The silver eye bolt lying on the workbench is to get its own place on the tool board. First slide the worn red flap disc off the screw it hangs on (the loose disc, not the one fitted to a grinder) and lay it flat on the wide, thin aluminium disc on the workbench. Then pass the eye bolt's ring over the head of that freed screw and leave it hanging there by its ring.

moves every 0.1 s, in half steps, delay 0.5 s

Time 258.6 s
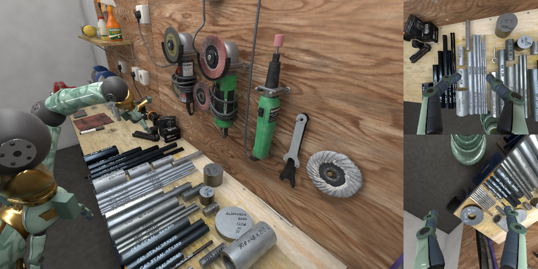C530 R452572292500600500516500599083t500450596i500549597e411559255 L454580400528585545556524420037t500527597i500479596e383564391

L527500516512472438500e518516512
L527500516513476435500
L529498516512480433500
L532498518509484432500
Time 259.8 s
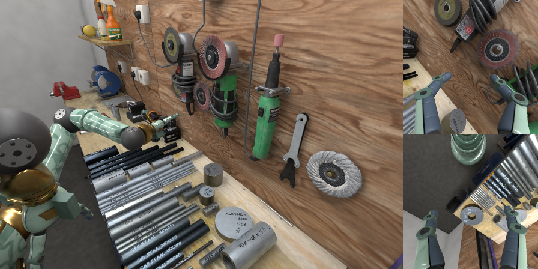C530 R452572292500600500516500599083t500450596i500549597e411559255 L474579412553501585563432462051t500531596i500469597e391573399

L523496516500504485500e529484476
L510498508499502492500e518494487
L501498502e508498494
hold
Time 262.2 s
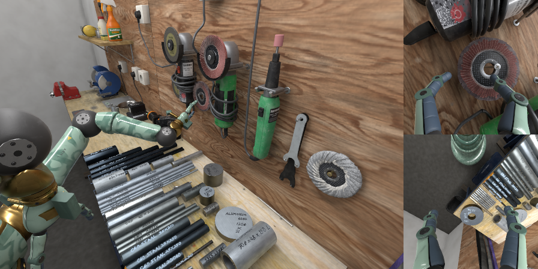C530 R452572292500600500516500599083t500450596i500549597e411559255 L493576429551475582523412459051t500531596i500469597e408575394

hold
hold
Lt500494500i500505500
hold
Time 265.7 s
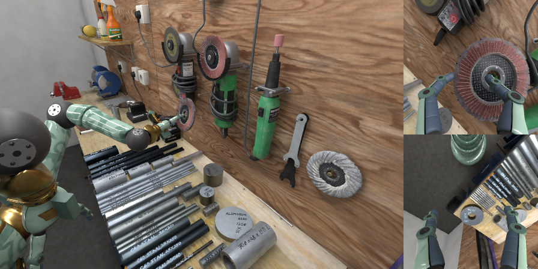C530 R452572292500600500516500599083t500450596i500549597e411559255 L481579407563503577559434454039t500524596i500475597e394566392

L544550437500546553500
L547554439498548549500
L548558441496550545500
L552560444494552540500
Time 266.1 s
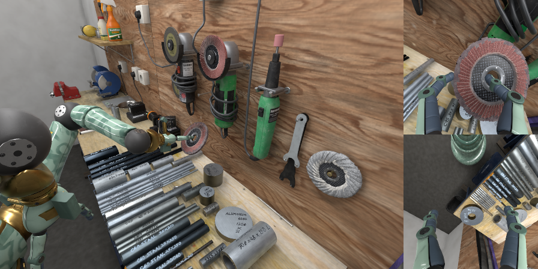C530 R452572292500600500516500599083t500450596i500549597e411559255 L488588390569536562572465440039t500524596i500475597e401566390

L553560448491554539500
L555564451491556535500
L556570458491554528500
L550574475491540519500
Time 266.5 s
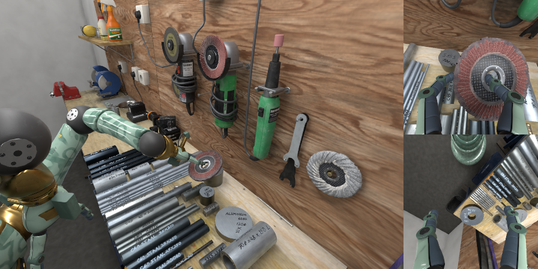C530 R452572292500600500516500599083t500450596i500549597e411559255 L498601376566565538557491418039t500524596i500475597e412568386

L544576496494524511500
L533566509498512505500
L524554515
L516540512
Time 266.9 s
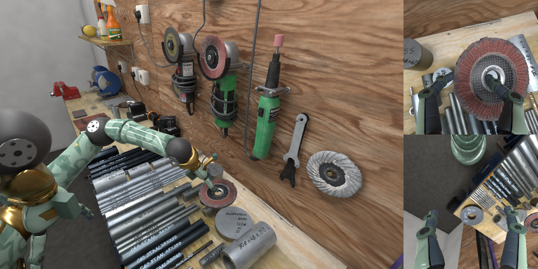C530 R452572292500600500516500599083t500450596i500549597e411559255 L510615364553584509522497402039t500524596i500475597e427576380

L510528508
L502512505
L498502501
hold
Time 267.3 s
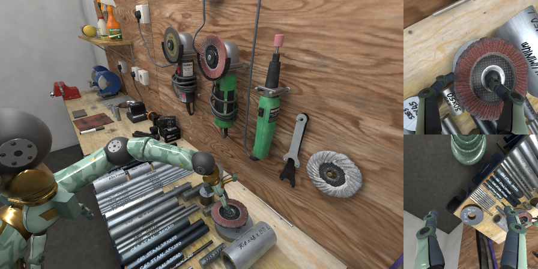C530 R452572292500600500516500599083t500450596i500549597e411559254 L520631362544590495501494400039t500524596i500475597e438589374

hold
hold
L495498498
L494502496
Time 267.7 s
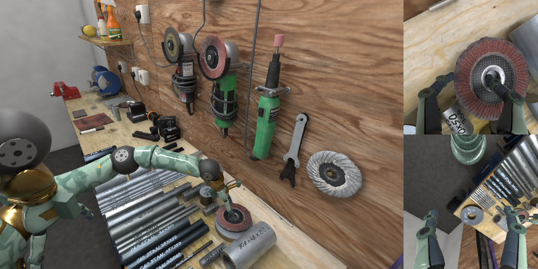C530 R452572292500600500516500599083t500450596i500549597e411559254 L524638364544590495501494400038t500524596i500475597e441594372

L494504496
L492506497
L493506499
L495506498
L497506497
L497498497
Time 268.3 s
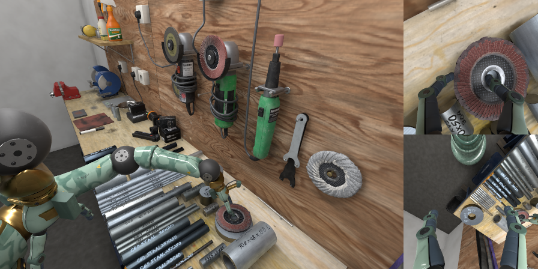C530 R452572292500600500516500599083t500450596i500549597e411559254 L524639364544590495501494400038t500524596i500475597e441594372

hold
hold
hold
hold
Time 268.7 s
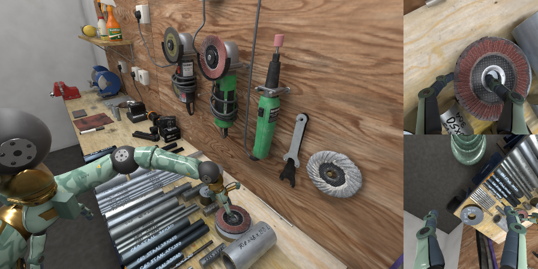C530 R452572292500600500516500599083t500450596i500549597e411559254 L523640364544590495501494400038t500524596i500475597e441594373

L496498500
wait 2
L497500497t500492498
Lt500496499i500507499
Lt500501500i500499500
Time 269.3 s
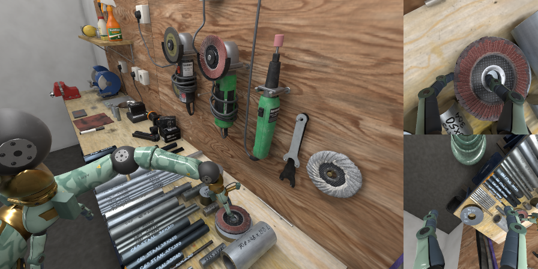C530 R452572292500600500516500599083t500450596i500549597e411559255 L523640364544590495501494400038t500524596i500475596e441594372

Lt500502500i500497500
Lt500504500i500496500
Lt500506500i500495500
Lt500504500
Li500498500
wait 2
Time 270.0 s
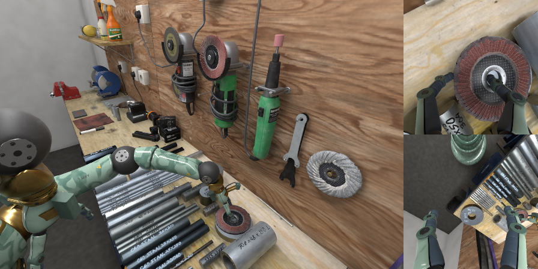C530 R452572292500600500516500599083t500450596i500549597e411559255 L523641364544590495501494400043t500526596i500473596e441594372

L493488499
L489476500
L488470499
L490466498
L490458498
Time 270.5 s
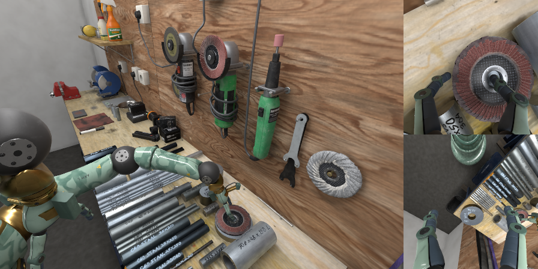C530 R452572292500600500516500599083t500450596i500549597e411559254 L523641364544590495501494400051t500531596i500469596e441594372

L491452500
L493454499
L493462499
L493476499
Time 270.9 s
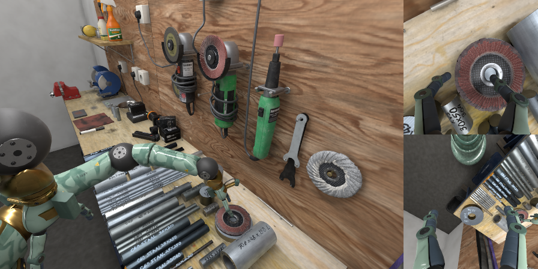C530 R452572292500600500516500599083t500450596i500549597e411559254 L522637364544590495501494400051t500531596i500469596e440592373

hold
L497498497
hold
hold
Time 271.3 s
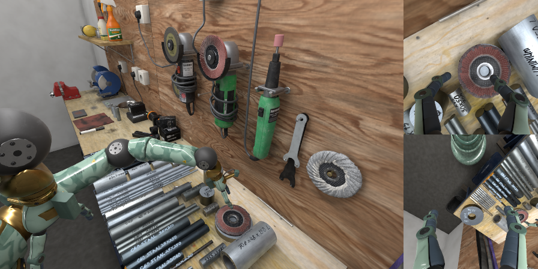C530 R452572292500600500516500599083t500450596i500549597e411559254 L521627364544590495501494400051t500531596i500469596e439588373

hold
Lt500501501i500499501
Lt500506501i500495501
Lt500512501i500488501
Lt500514500i500485500
Lt500513499i500487499
Lt500507499
hold
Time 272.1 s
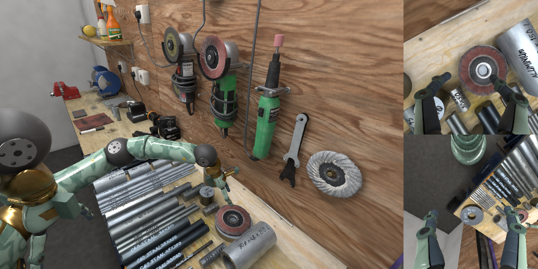C530 R452572292500600500516500599083t500450596i500549597e411559254 L521625364544590495501494400052t500531596i500469597e438587373

hold
hold
L490498502494486501500t500492499i500511497
L484496507488472503500t500488496i500512496
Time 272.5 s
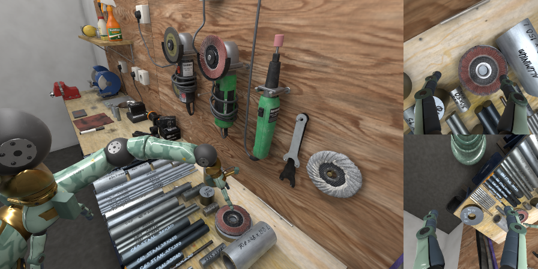C530 R452572292500600500516500599083t500450596i500549597e411559254 L521625364544590495501494400082t500547597i500454597e438587373

L476496511483458506500t500488494i500511493
L473496514476448506500t500490492i500512490
L471496518473436508500t500487491i500511491
L465496520471426509500i500510494
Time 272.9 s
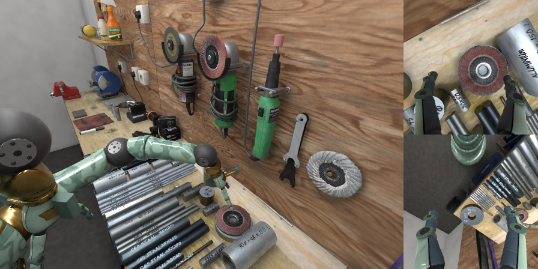C530 R452572292500600500516500599083t500450596i500549597e411559254 L521625364544590495503493400083t500549596i500451597e438587373

L461496522469418509500t500493496i500510497
L459496525467412508500t500490499i500512500e479488521
L459496525467408508500t500490499i500506500e479490521
L459496525469406509500t500489498i500502498
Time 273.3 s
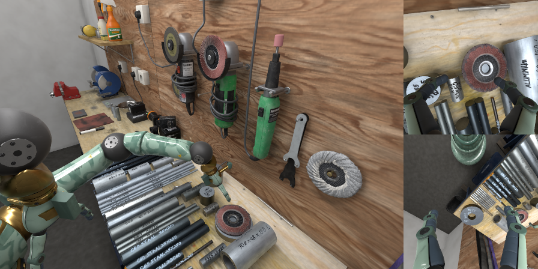C530 R452572292500600500516500599083t500450596i500549597e411559254 L517625368542591496536479409053t500533590i500470589e436585376

L459496527471406509500t500498500i500502500
L460498529470406507500i500505501
L461498531472406506500t500501501i500504501
L462500532474406505500t500498500i500503500
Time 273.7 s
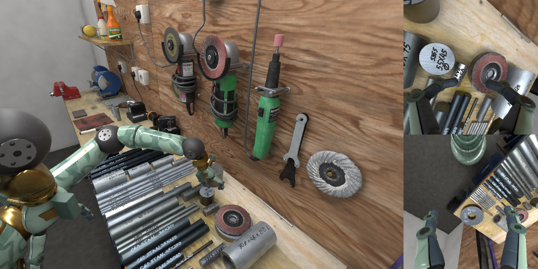C530 R452572292500600500516500599083t500450596i500549597e411559255 L509625373537593499583466455028t500520584i500482585e430581380

L463502534476406504500t500499500i500503499
L464502536476404504500t500497498i500506497
L463502539478404505500t500500499i500502499
L463504539480404505500t500497499i500504498
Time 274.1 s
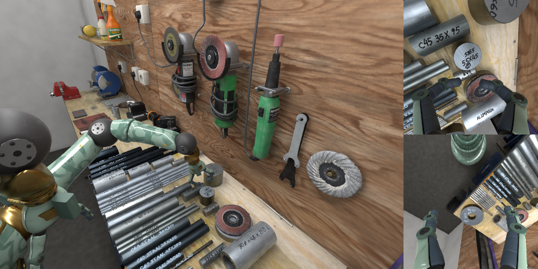C530 R452572292500600500516500599083t500450596i500549597e411559254 L500625379531595502591469527020t500516584i500485585e424577384

L465506540484404503500t500499501i500497501
L465506540486408502500e489504514
L471510537487416501500i500497502e490510517
L478518534489426500500
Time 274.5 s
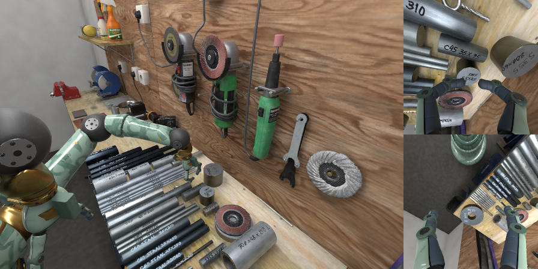C530 R452572292500600500516500599083t500450596i500549597e411559255 L494625386527596504558481579014t500514584i500489584e419574386

L492532526491440500500
L502542519496456500500
L506540513498472501500
L507530506498484501500
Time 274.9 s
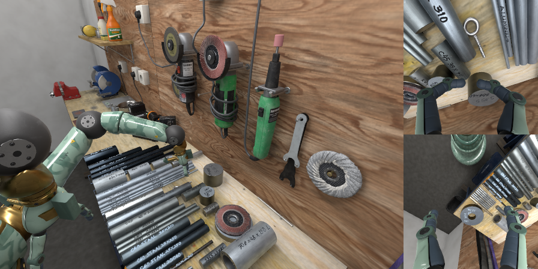C530 R452572292500600500516500599083t500450596i500549597e411559254 L485627396519598508484495599013t500512584i500488584e415572387

L503516501
hold
hold
hold
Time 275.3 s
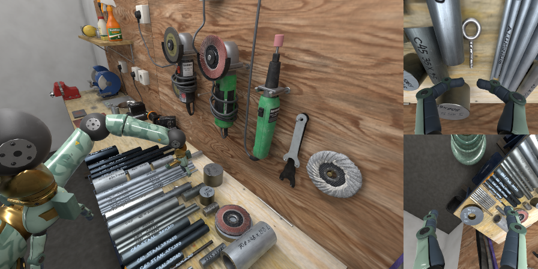C530 R452572292500600500516500599083t500450596i500549597e411559254 L484635402515598510446500584014t500512584i500488585e417574388

hold
L498510501502498499500
L500524500
L500526500500498500500
L501524502500498500500
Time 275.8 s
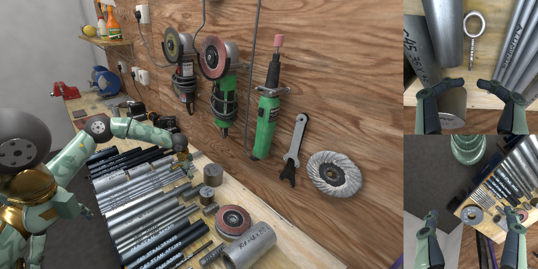C530 R452572292500600500516500599083t500450596i500549597e411559254 L485638403514599510442500581014t500512584i500488585e420576388

L499524503
L498522501
L500516500
L500510500
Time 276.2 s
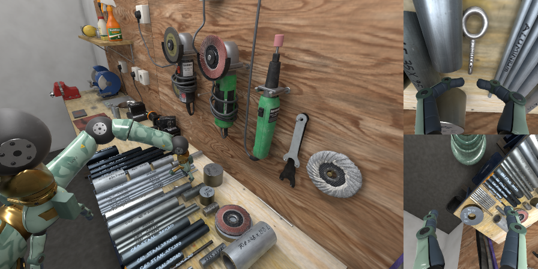C530 R452572292500600500516500599083t500450596i500549597e411559254 L486642403514598511441500581014t500512584i500488585e421577388

L497506499
hold
hold
hold
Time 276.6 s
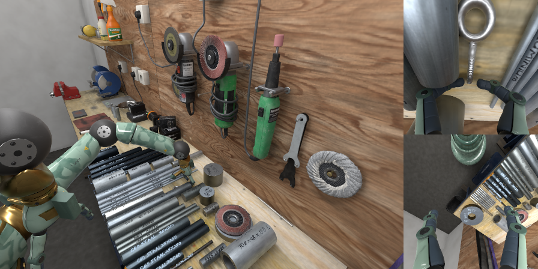C530 R452572292500600500516500599083t500450596i500549597e411559254 L486647404514598511441500580014t500512584i500488585e422580388

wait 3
L499498498
Lt500495500i500505500
hold
Lt500495500i500505500
Lt500497500i500505500
Lt500501499i500503498
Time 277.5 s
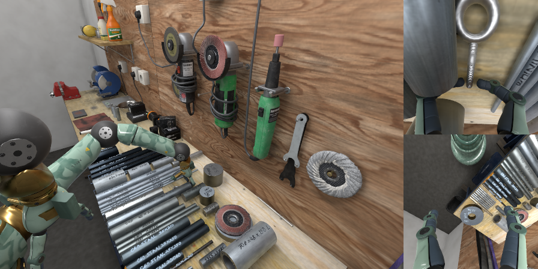C530 R452572292500600500516500599083t500450596i500549597e411559254 L487649404514598511441500580014t500512584i500488585e423581388

Lt500499498i500506496
hold
Lt500496498i500506497
L497498497i500505498
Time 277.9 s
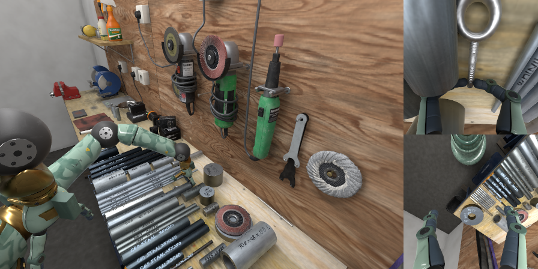C530 R452572292500600500516500599083t500450596i500549597e411559254 L487649404514598511441500580005t500508584i500492585e423581388

hold
hold
L493496503t500494496i500509494
L490492507t500490493i500514489
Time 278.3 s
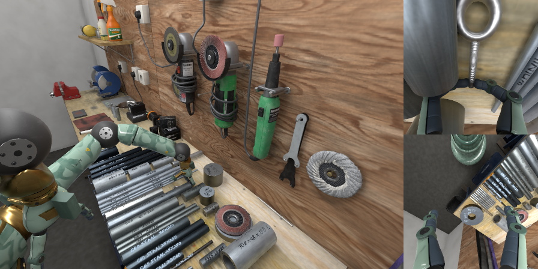C530 R452572292500600500516500599083t500450596i500549597e411559254 L487649404514598511441500580004t500508584i500493584e423581388

L488488508i500516488
L488484508t500490493
L488474503
L487466499
L485458496
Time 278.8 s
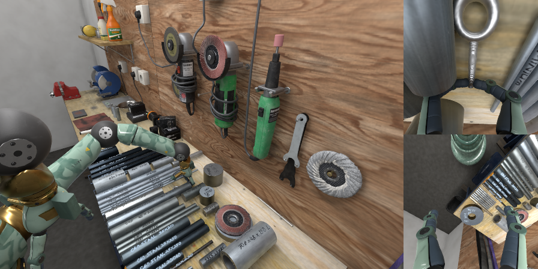C530 R452572292500600500516500599083t500450596i500549597e411559254 L486648405514598511441500580003t500508584i500493584e423581388

L481452491
L475440487502504499500
L472432486505514498500
L475436489514538496500
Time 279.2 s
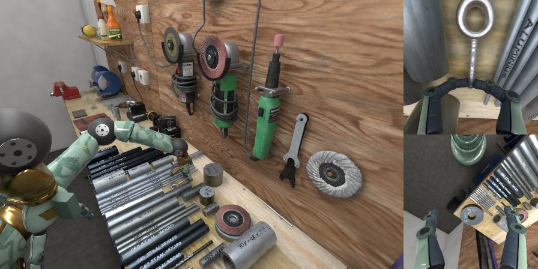C530 R452572292500600500516500599083t500450596i500549597e411559254 L484644406514598511441500580002t500507583i500494585e421579389

L482442495522562495500
L486448502531576495500
L489452505536582497500
L488454503539582498500
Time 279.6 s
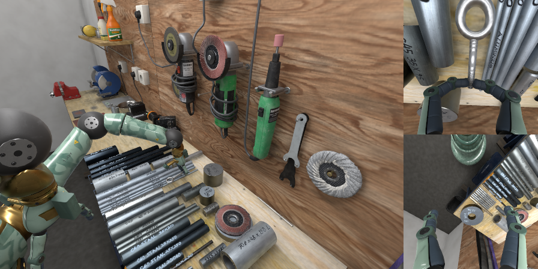C530 R452572292500600500516500599083t500450596i500549597e411559254 L480633405515598511443499582002t500507583i500494585e415573389

L488454503541580499500
L492452506545576502500
L493454508550574504500
L495454509553572505500
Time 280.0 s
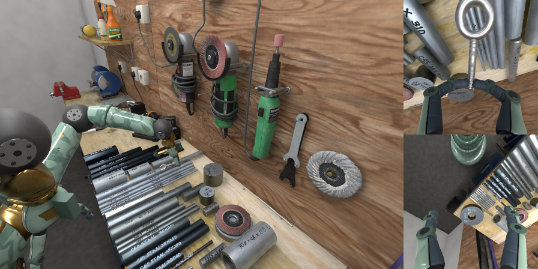C530 R452572292500600500516500599083t500450596i500549597e411559254 L477621404526595520486483598002t500507583i500494585e405568389

L499454512554568504500
L502454514557564505500e479514516
L505456515562560505500e482518519
L508456518564554506500e487508510
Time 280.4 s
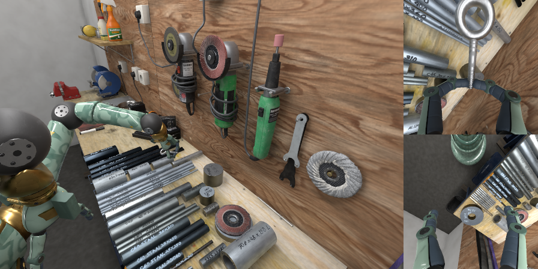C530 R452572292500600500516500599083t500450596i500549597e411559254 L476611406540587530541454579002t500507583i500494585e397566392

L509456520566550505500e491498500
L512458523569546507500
L515458524571542508500
L519458527571536508500e504510509
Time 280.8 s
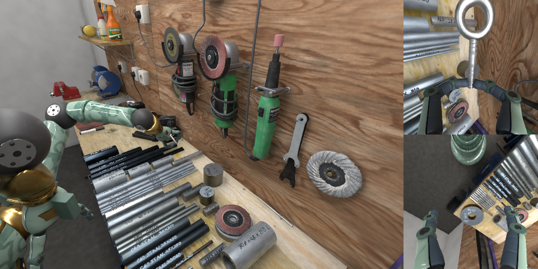C530 R452572292500600500516500599083t500450596i500549597e411559254 L476603409552576539569436533002t500507583i500494585e390567394

L520460526569530507500e508514512
L518464525563522504500e512504501
L516468521559518504500
L513472518550514504500
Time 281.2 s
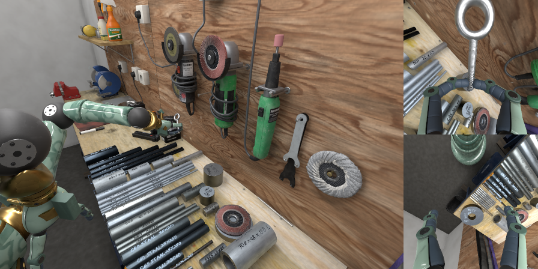C530 R452572292500600500516500599083t500450596i500549597e411559254 L480592415568554550573441465002t500507583i500494585e387567394

L509476516541508504500
L507482510530504504500
L505486506521504504500
L501492502512502501500
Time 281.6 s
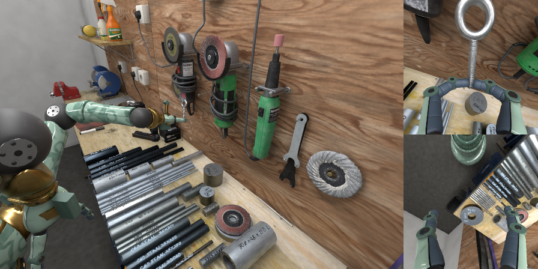C530 R452572293500600500516500599083t500450596i500549597e411559254 L485584421577531557564473428002t500507583i500494585e388568395

hold
hold
hold
hold
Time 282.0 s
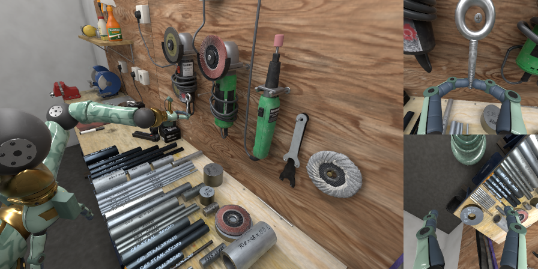C530 R452572292500600500516500599083t500450596i500549597e411559254 L487580424579517559560497420002t500507583i500494585e390568395

L510498508502500499500
L523498516503500501500
L525500517
L519498513503500501500
L516498511
L513498510
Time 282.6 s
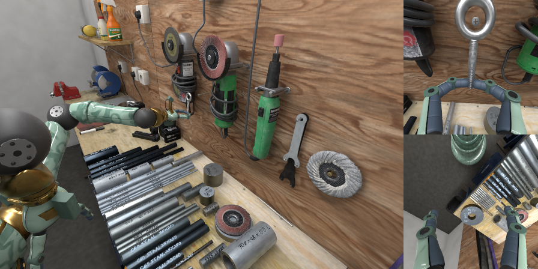C530 R452572292500600500516500599083t500450596i500549597e411559254 L488579424579516559559500420002t500507583i500494585e390569395

L513498510
L513496510
L512498508i500516487
L510500507
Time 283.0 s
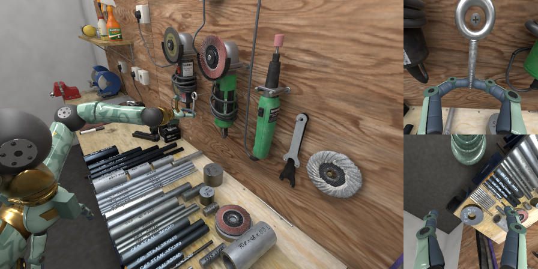C530 R452572292500600500516500599083t500450596i500549597e411559254 L493580428579515559559502420002t500507583i500494585e396570395

L507502506
L503504503
L497504499
hold
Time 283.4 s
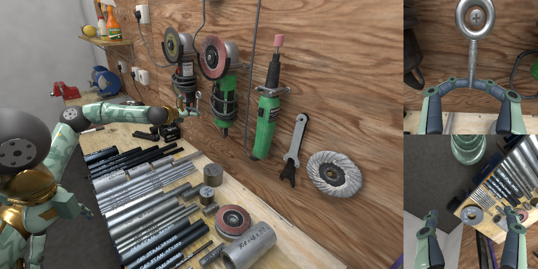C530 R452572292500600500516500599083t500450596i500549597e411559254 L497580431579515559559502420002t500507583i500494585e400570394

L497498497
hold
Lt500493495i500513490
Lt500497498i500505497
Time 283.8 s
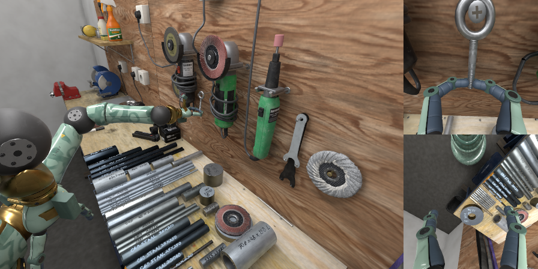C530 R452572292500600500516500599083t500450596i500549597e411559254 L499581432579515559559502420002t500507583i500494585e403571394

Lt500501500i500499500
Lt500503500i500497500
Lt500505500i500495500
Lt500510501i500489500
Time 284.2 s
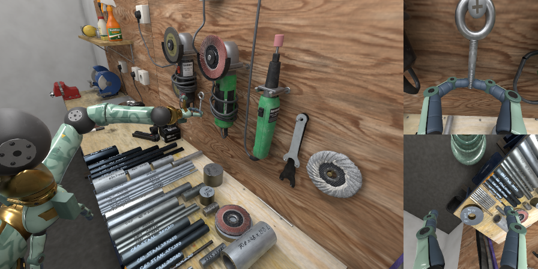C530 R452572292500600500516500599083t500450596i500549597e411559254 L499581432579515559559502420002t500507583i500494585e402572394

hold
hold
hold
hold
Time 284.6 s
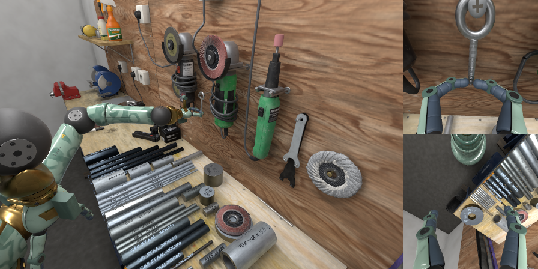C530 R452572292500600500516500599083t500450596i500549597e411559254 L499581432579515559559502420006t500509584i500492585e402572394

hold
hold
L495498498
L488500492
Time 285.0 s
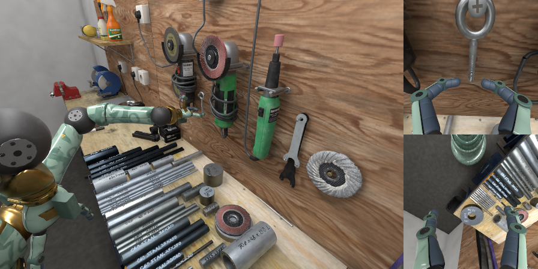C530 R452572292500600500516500599083t500450596i500549597e411559254 L499581432579515559559502420025t500518585i500482585e402572394

L477502484
L469502479
L464502474
L457500469e464490503
L451498465
L445494461
L443494460
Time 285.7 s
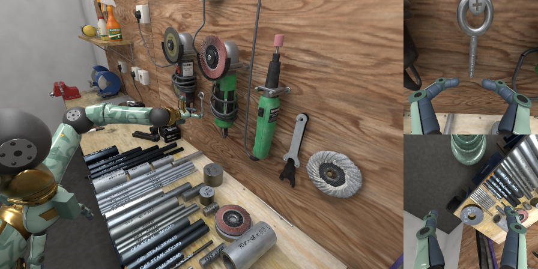C530 R452572292500600500516500599083t500450596i500549597e411559254 L498582432579515559559502420026t500518585i500482585e400572395

L447494465e454500501
L455494468e464510507
L464496474
L474496481
